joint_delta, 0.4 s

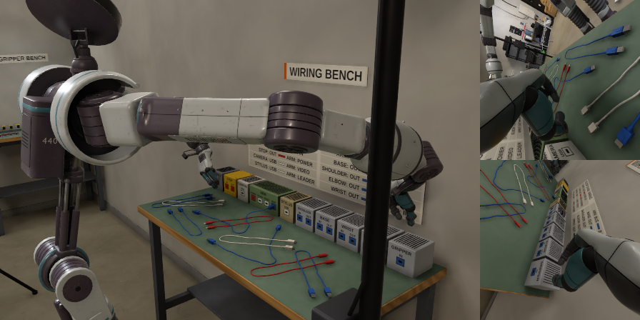R joints 108 64 -123 65 -32 48 72, 761 -583 207, 37 -10 -92, 27 96 0, 14, tips 21 34 153, 23 83 155, 8 54 93. L joints 99 54 -122 82 -25 53 29, 671 286 99, 42 -37 -83, 64 77 -2, 14, tips 24 -34 133, 26 -82 135, 9 -55 93. Torso joints 558. Base. Camera -370 -1276 739, 58 77 -27, 80 -60 -2

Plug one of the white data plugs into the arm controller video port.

R501501500501499500500501t500500500i500500500m500500500 L444474516459510484470499t500500500i500500500m500500500 B500500500
